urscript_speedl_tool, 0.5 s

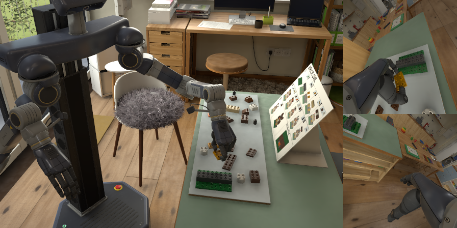R -333 707 763, 0 100 0, 76 0 -64, 96, tips 15 -12 123, 21 106 124, 4 106 125, -13 107 122, -28 104 102. L 176 777 986, 0 100 1, -28 -1 96, 27, tips 16 -18 107, 17 -75 108, 6 -45 63, -10 -43 56, -22 -42 51. Base. Camera 1601, 0 51 86, 100 0 0

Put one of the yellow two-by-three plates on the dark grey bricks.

speedl(in_tool([-0.001, 0.000, 0.000, 0.00, 0.00, 0.00]), a=5) # right
rq_move(0) # right
set_thumb([0.000, 0.000, 0.000]) # right
set_index([0.000, 0.000, 0.000]) # right
set_middle([0.000, 0.000, 0.000]) # right
set_ring([0.000, 0.000, 0.000]) # right
set_little([0.000, 0.000, 0.000]) # right
speedl(in_tool([0.128, -0.095, 0.027, 0.00, 0.01, 0.82]), a=5) # left
rq_move(225) # left
set_thumb([0.000, 0.000, 0.000]) # left
set_index([0.000, 0.000, 0.000]) # left
set_middle([0.000, 0.000, 0.000]) # left
set_ring([0.000, 0.000, 0.000]) # left
set_little([0.000, 0.000, 0.000]) # left
set_base([0.000, 0.000, 0.000])
